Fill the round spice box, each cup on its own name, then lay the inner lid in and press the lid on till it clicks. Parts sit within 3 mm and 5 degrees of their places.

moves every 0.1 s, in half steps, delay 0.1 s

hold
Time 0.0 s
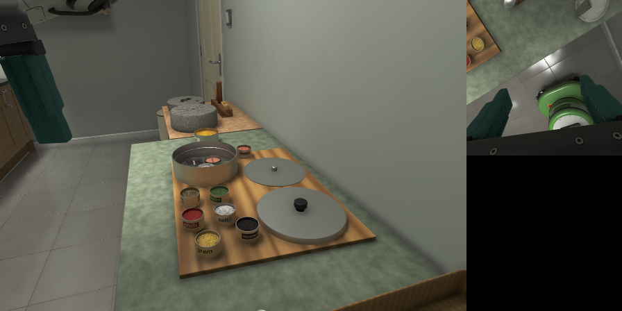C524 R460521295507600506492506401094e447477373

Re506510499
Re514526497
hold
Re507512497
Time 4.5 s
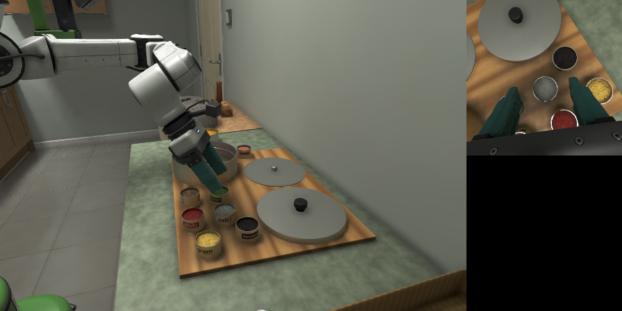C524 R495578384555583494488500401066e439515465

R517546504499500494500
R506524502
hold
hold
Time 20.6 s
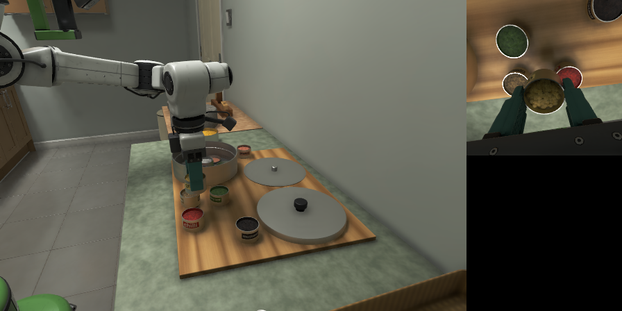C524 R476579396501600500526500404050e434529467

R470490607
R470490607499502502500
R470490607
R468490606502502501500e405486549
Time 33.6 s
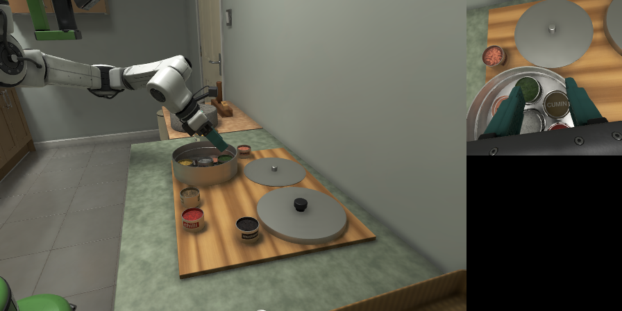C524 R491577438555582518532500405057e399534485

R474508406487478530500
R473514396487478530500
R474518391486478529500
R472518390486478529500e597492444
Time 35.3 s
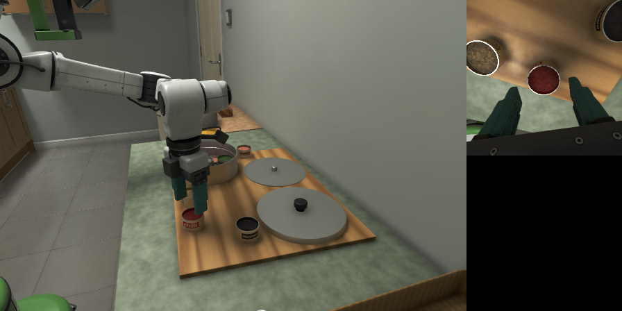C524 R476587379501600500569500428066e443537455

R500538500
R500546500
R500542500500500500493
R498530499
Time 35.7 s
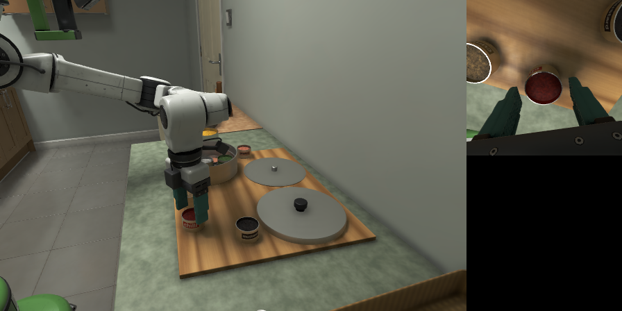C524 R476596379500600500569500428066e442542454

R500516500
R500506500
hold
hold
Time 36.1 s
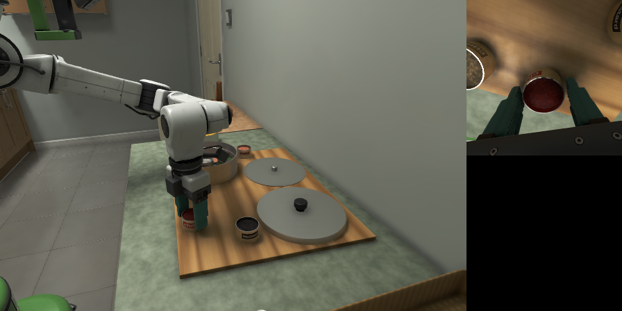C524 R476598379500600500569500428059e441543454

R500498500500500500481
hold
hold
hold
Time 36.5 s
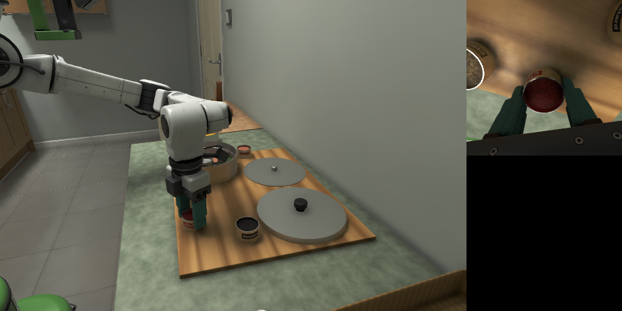C524 R476598379500600500569500428050e441543454

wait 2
R498480503
R498462511
R497450529500498500500
R498448549500494500500
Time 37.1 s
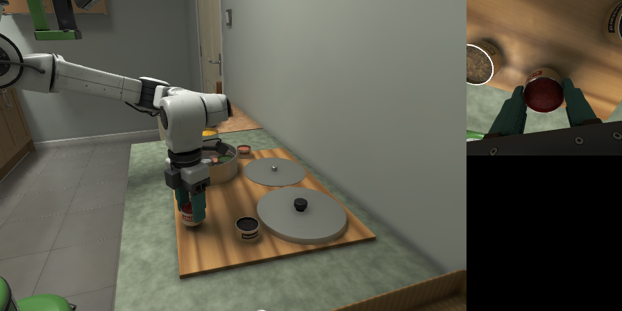C524 R476592382501600500569500428050e441540457

R497454563500484500500
R495464569500472500500e461478548
R493470579499464502500e451478552
R495472590500464500500e447456558
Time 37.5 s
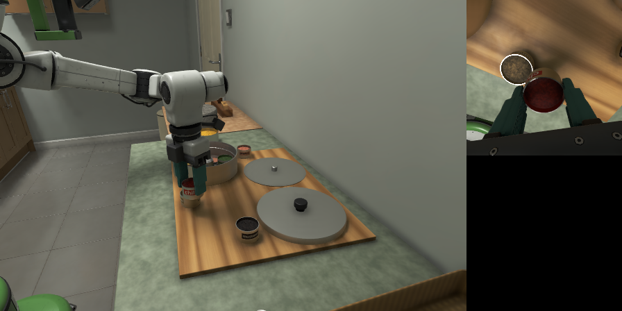C524 R475583397501600500581499442050e432535467

R495474598502464501500e438458560
R493478601502464501500e434472552
R494482595500464500500e432490544
R494486585500466500500e442492533
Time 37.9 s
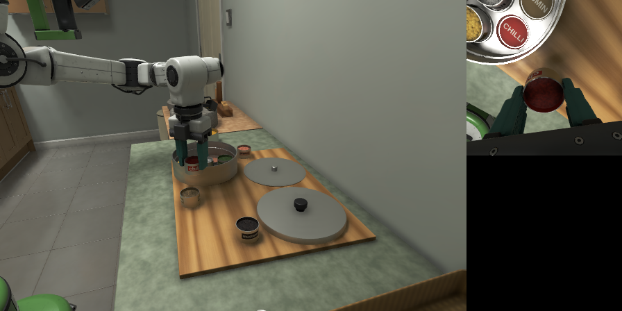C524 R474579417501600500594499465050e418529478

R495490576500470500500
R495496569500478500500
R497506551500488500500
R498516535
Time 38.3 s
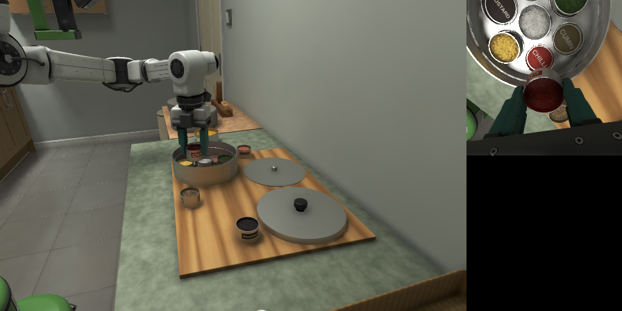C524 R473578432500600500598500481050e408529483

hold
R499504504
hold
hold
hold
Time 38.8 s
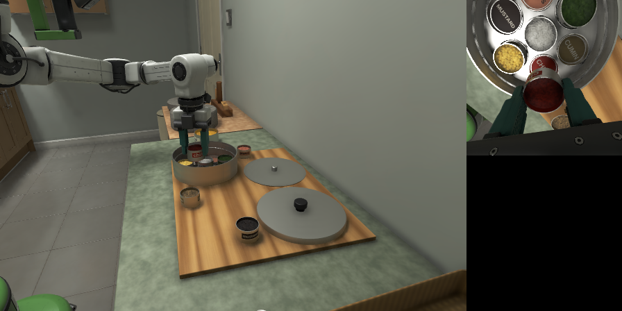C524 R473580434500600500598500481050e407530483

R500520500
R500544500
R500560500
R498560499
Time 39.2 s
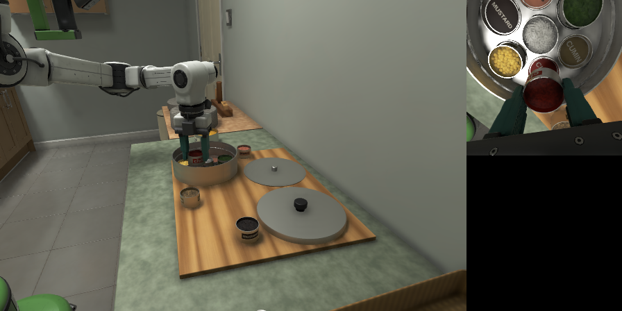C524 R473588434500600500598500481050e406534482

R500552500e496520495
R500538500
R500522500
R500512500
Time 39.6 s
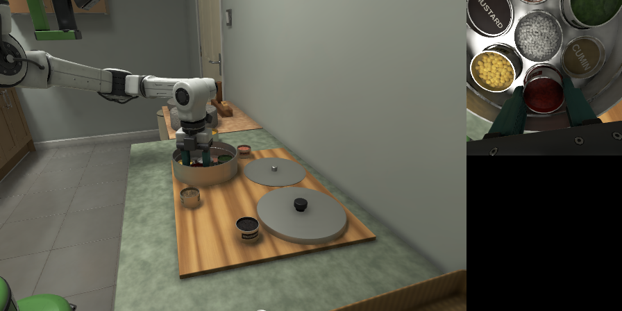C524 R473596434500600500598500481050e405538481

R500504500
hold
hold
R500498500500500500510
R500498500500500500507
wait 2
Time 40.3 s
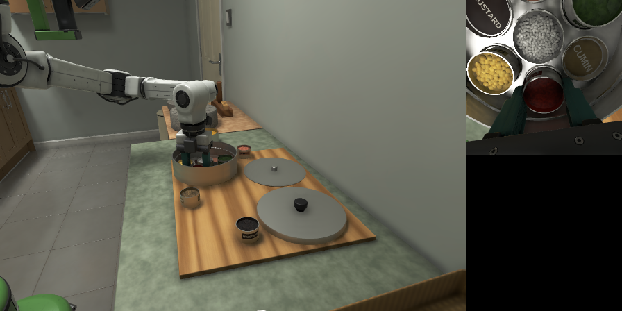C524 R473597434500600500598500481050e405538481

hold
hold
R500488500
R498468499
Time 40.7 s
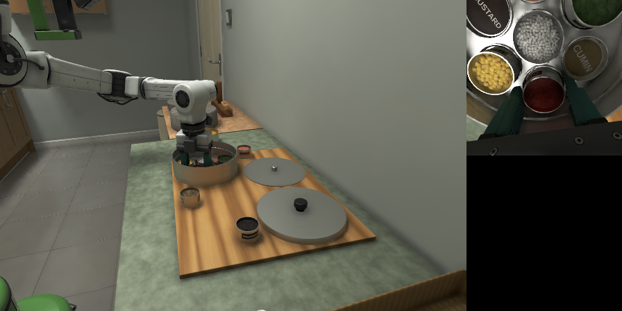C524 R473597434500600500598500481057e405538481

R498444496
R498424492
R499416476500496500509
R499420454500490500500
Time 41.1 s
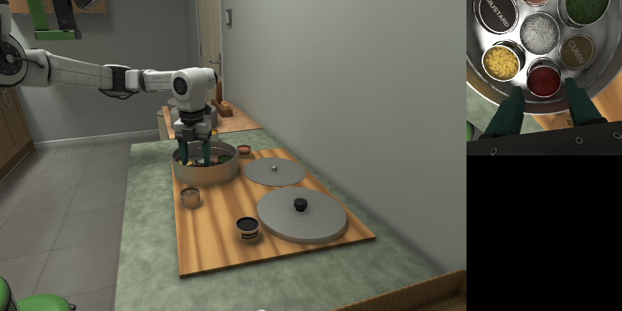C524 R473584433501600500598499482057e408531482

R497450428500484500500e553476482
R496492408500480500500
R496526398499476502500
R496542401499476502500
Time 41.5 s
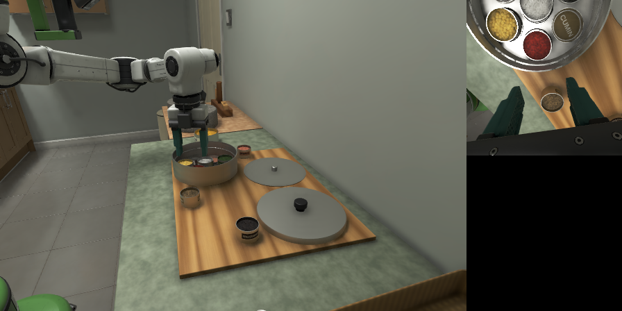C524 R472577416501600500600499494066e420531477

R497546421500482500500
R497544450500490500500
R498532477
R500514493
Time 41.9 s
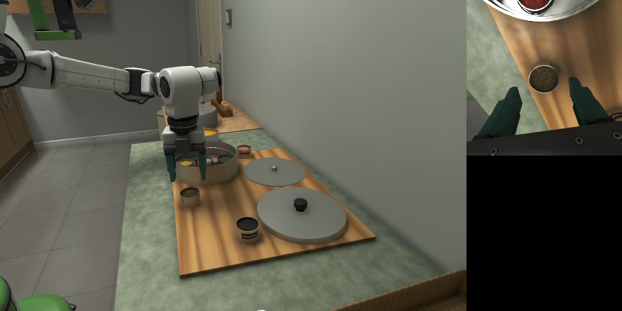C524 R472586402500600500600500505066e426538470

hold
hold
hold
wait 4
R500520500
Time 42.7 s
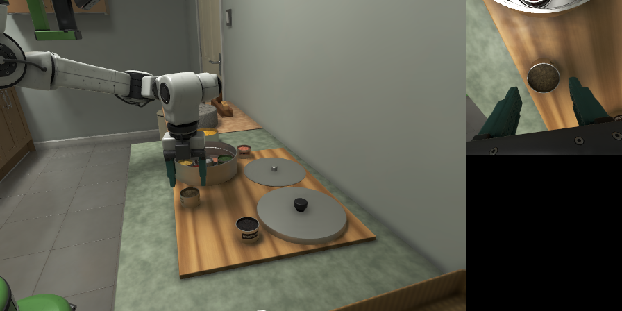C524 R472587402500600500600500505066e426538470

R500540500
R498546499e491518499
R500540500501500498493
R500530500
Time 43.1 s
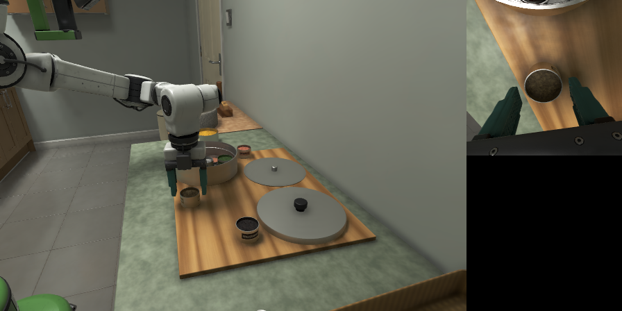C524 R472596402500600500600500505066e425541470

R500518500
hold
hold
R500498500500500500481
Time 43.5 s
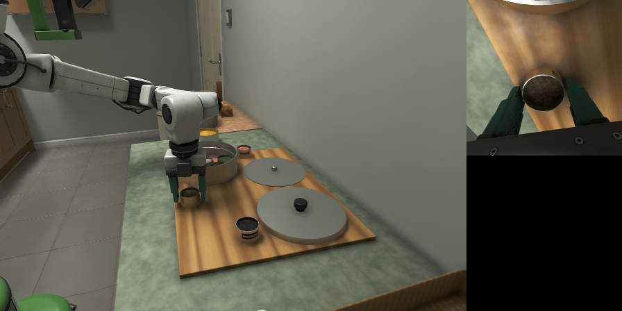C524 R472598402500600500600500505059e424543469

hold
hold
hold
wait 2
R500480500
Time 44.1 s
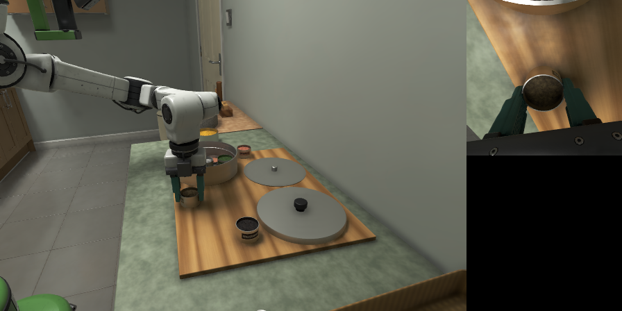C524 R472598402500600500600500505050e424543469

R501460503
R505440511
R510428521500498500500
R513434531499490502500
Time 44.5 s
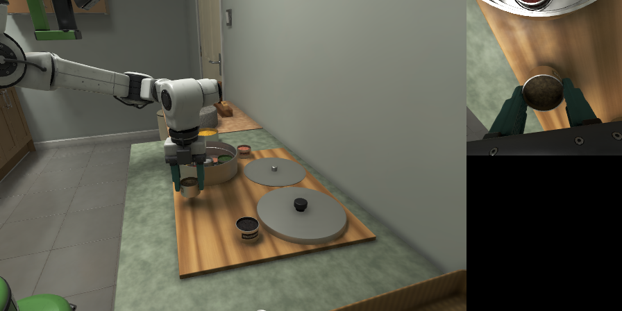C524 R473586404501600500600499506050e425537471

R517448535499480502500e493464517
R521462540500470500500e490452522
R524468547500466500500e487452523
R527476554500464500500e486468517
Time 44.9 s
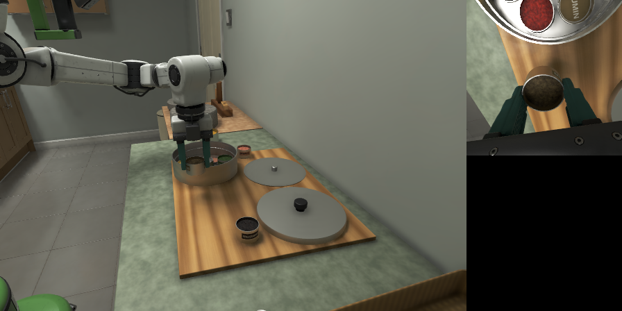C524 R477577413500600500597500525050e424528475

R529480558500464500500e483482515
R529484558501464498500
R528488555501464498500
R526494551500462500500
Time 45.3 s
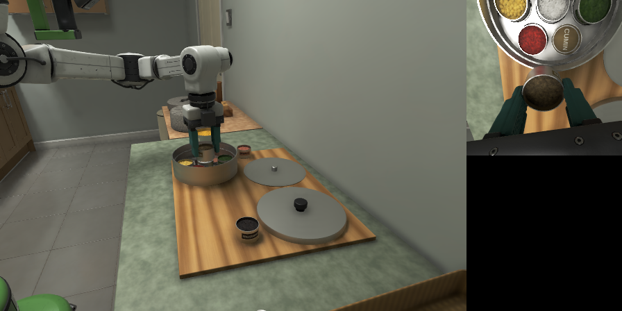C524 R483574425500600500587500550050e420525478

R524498547500464500500
R522506546500472500500
R522514546500480500500
R517524533500488500500
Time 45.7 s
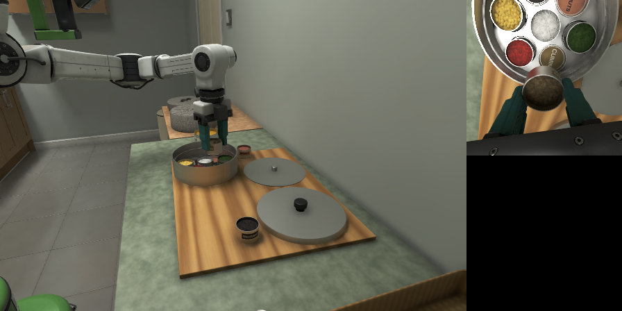C524 R488575435500600500574500567050e419526479

R509530518
R503522507
hold
hold
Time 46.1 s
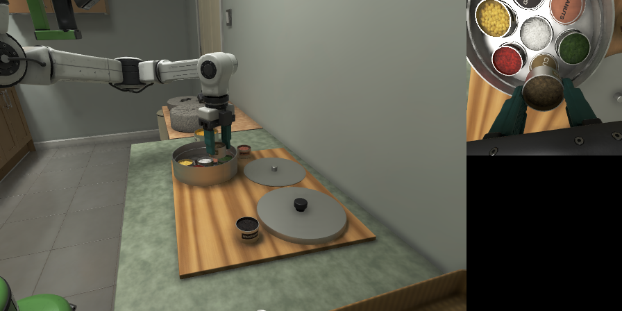C524 R490580437500600500573500568050e418529478

hold
R500520500e501504498
R501544498e497516498
R501558498
R500560500
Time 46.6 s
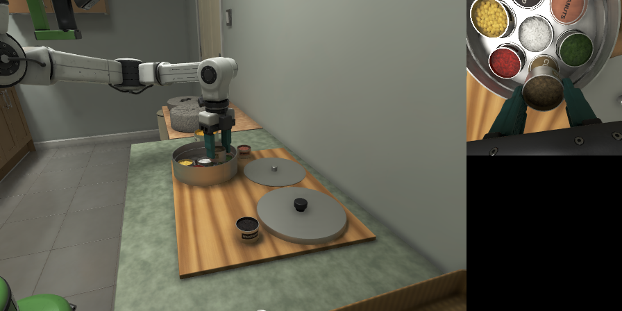C524 R490586437500600500573500568050e418532478

R500552500
R498538499
R498522499
R500512500
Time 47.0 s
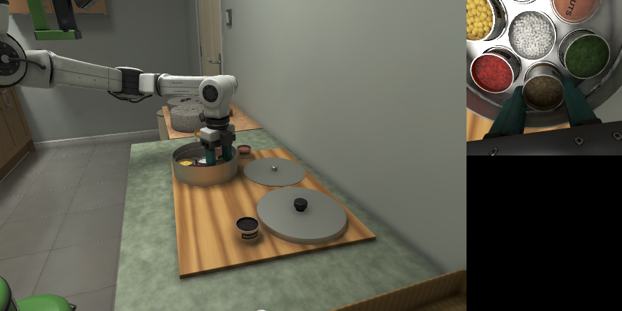C524 R490596437500600500573500568050e417537477

hold
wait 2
R500500500500500500510
R500500500500500500507
hold
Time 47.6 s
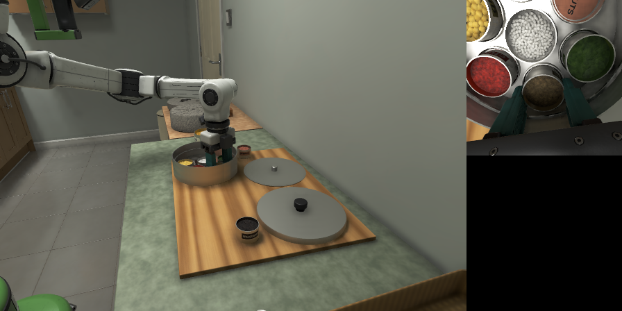C524 R490597437500600500573500568050e417537476

hold
hold
hold
R498488499
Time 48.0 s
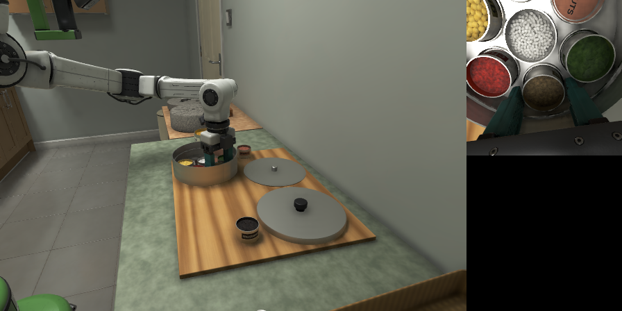C524 R490597437500600500573500568057e417537476

R498466499
R499442497e507466507
R504424491e516454506
R506424477500504500500
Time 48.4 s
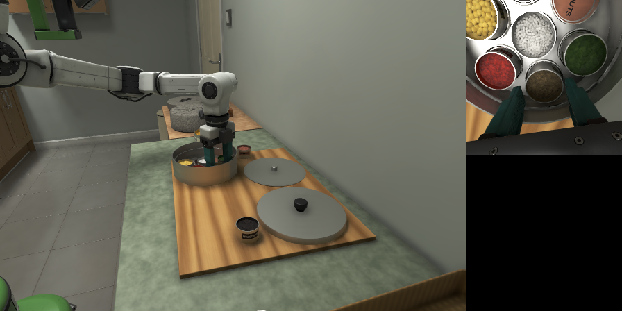C524 R490589437500600500573500568057e418531478

R509440461500512500500
R513462448500524500509
R517480439500532500500
R518494433500538500500
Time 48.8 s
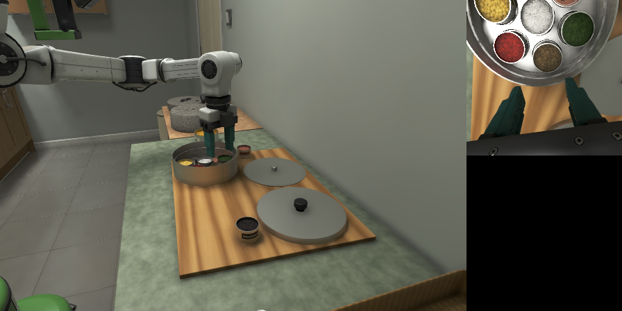C524 R492577428500600500581500559057e425526474

R519504424500540500500
R521510418500540500500e554496459
R522512416500538500500e554496454
R523512415500538500500e556496448
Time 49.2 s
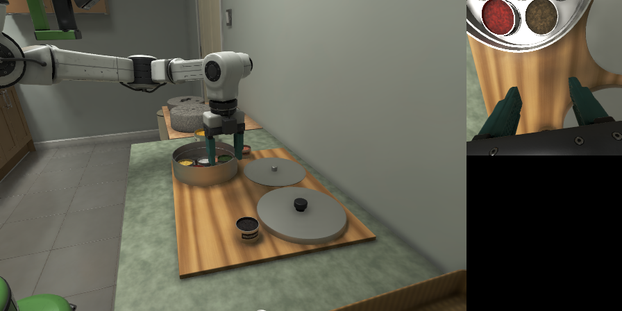C524 R496578412500600500594500534066e437526466

R523514415500538500500
R523514415501540498500
R522512416501540498500
R521512418500538500500
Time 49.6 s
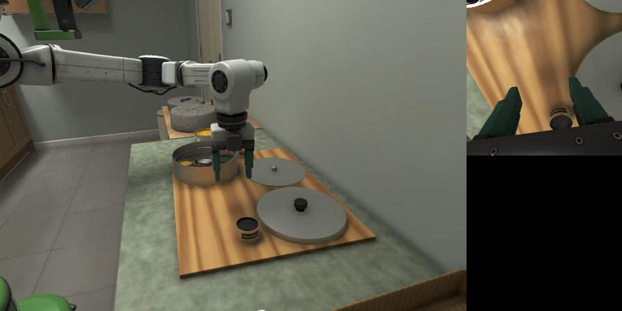C524 R501581394500600501600500505066e448526453

R519512424498538499500
R518512433498538499500e533494450
R517510442500536500500e528494454
R513510451500526500500e523498458
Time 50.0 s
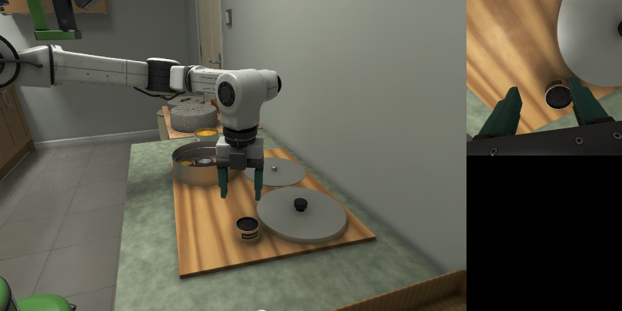C524 R506584378500600500597500477066e455526442

R511516459
R507514471
R502508487
hold
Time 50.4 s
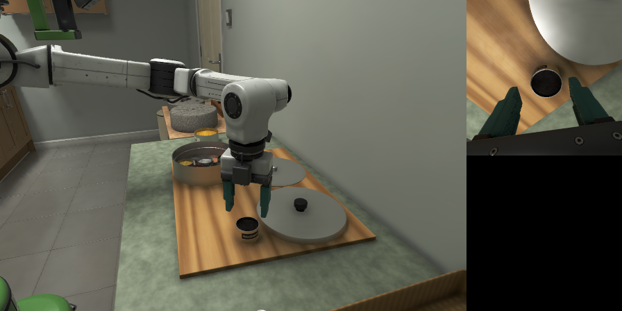C524 R508587371500600500595500469066e458527436

hold
hold
R500520500
R501540498
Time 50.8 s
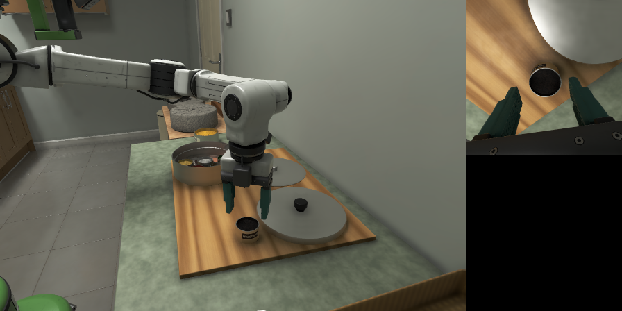C524 R508587371500600500595500469066e458528437

R501546498
R500540500500502500493
R500528500
R500518500
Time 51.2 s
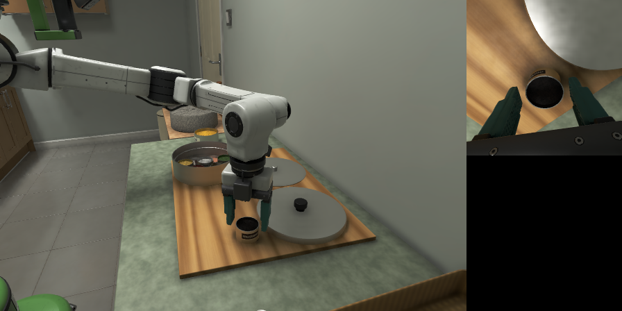C524 R508596371500600500595500469066e457533435

hold
hold
R500498500500498500482
hold
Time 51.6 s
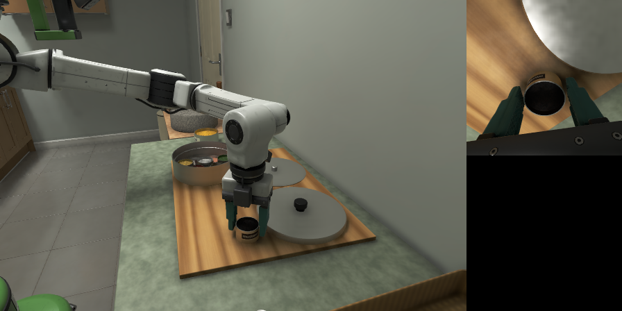C524 R508598371500600500595500469054e457533435

R500500500500500500500
hold
hold
hold
R494482508
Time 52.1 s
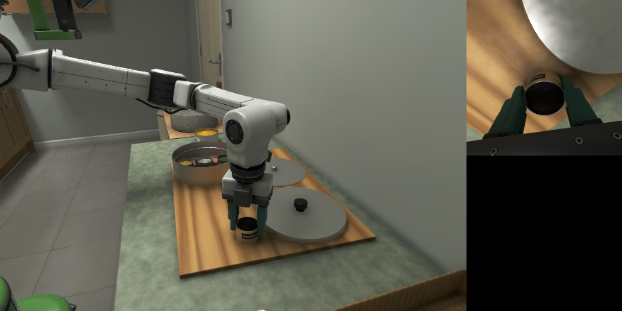C524 R508598371500600500595500469050e457533435

R489464519
R481454540500492500500e484474545
R472458560500484500500
R465460582500474500500
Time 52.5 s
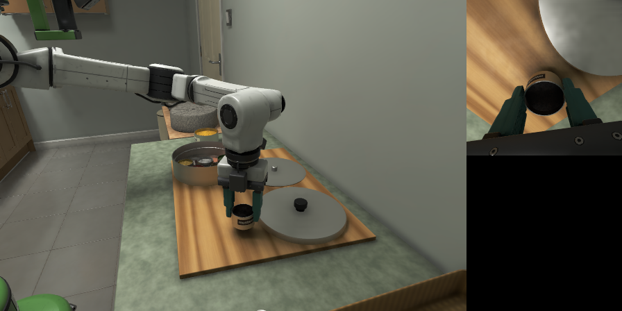C524 R504590379501600500597499475050e453529444

R459464590500468500500
R456470598499466502500e441488581
R455472600499468502500
R454474602500468500500
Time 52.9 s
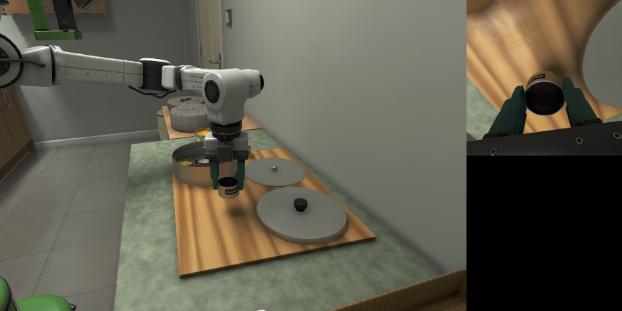C524 R495583399501600500600499498050e441527462

R452472600502468501500
R454474602502470501500
R454474602500470500500e420486559
R454474602500470500500
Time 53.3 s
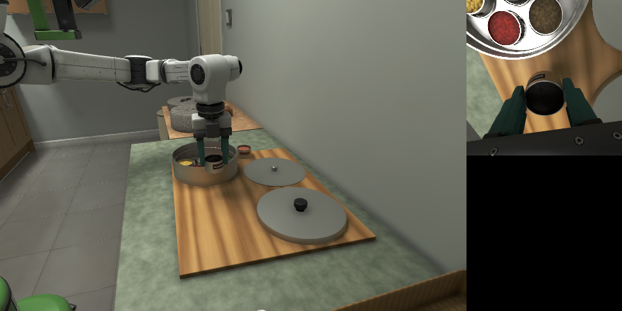C524 R485578420501600500598499521050e424526476

R454474602499470502500
R454474602499468502500
R454476602502466501500e415486537
R456482598502466501500e420484531
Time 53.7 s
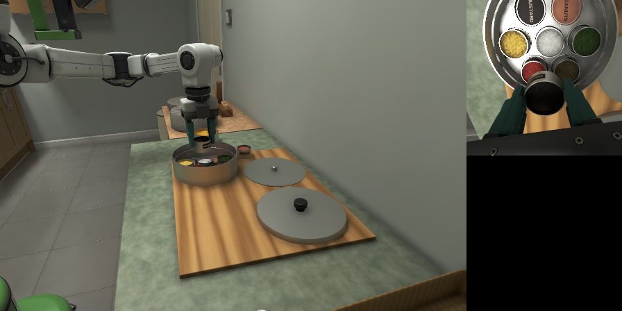C524 R475573442501600500590499543050e405524485

R458492592500466500500
R463510581500474500500
R469526568500484500500
R481538543500492500500
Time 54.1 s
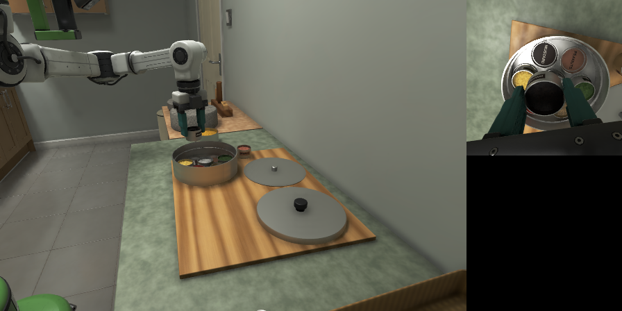C524 R467574460500600500580500559050e390525489

R491540521
R498526503
hold
hold
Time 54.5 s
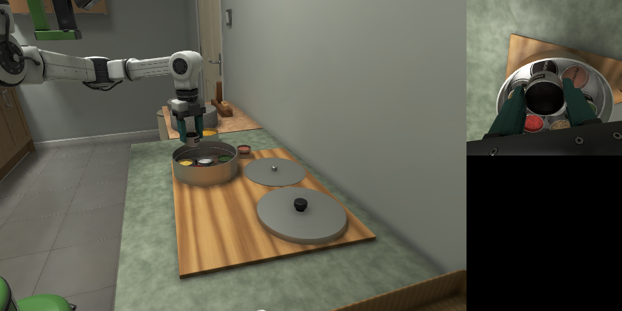C524 R466580462501600500580500561050e388528488

R500498500
hold
R500510500
R501532498e499512497
R501552498e502522494
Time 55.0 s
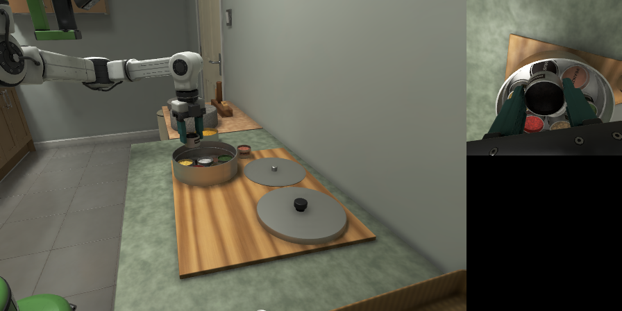C524 R466583462501600500580500560050e388530488

R500560500e497528493
R500556500
R500546500
R500530500
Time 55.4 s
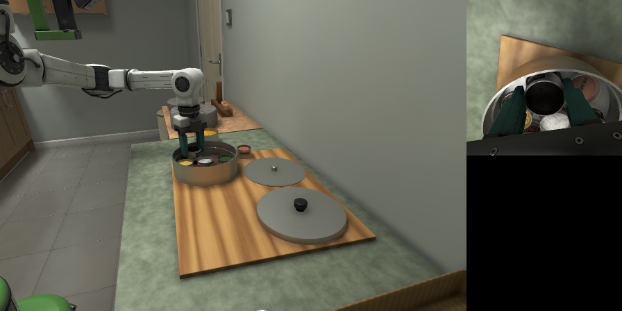C524 R467595462501600500580500560050e387535487

R499516502
R500506500
R500502500
hold
